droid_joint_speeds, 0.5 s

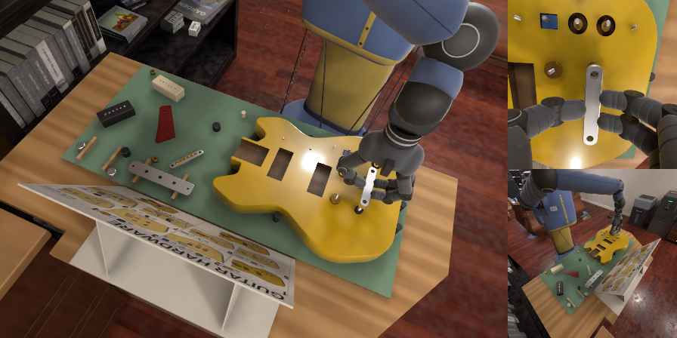R joints 116 -6 -106 85 -71 27 81, 699 288 87, 0 5 -100, -21 98 5, 13, tips 0 -19 158, 15 17 159, -15 17 160. Torso joints 548. Base. Camera 1154 244 716, -47 -24 -85, -56 82 8

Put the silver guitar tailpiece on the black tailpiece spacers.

[-0.02, 0.00, -0.01, 0.00, 0.01, -0.02, 0.00, 1.00, 0.000, 0.000, 0.000, 0.000, 0.000, 0.000, 0.000, 0.000, 0.000, 0.000, 0.000, 0.000, 0.000]
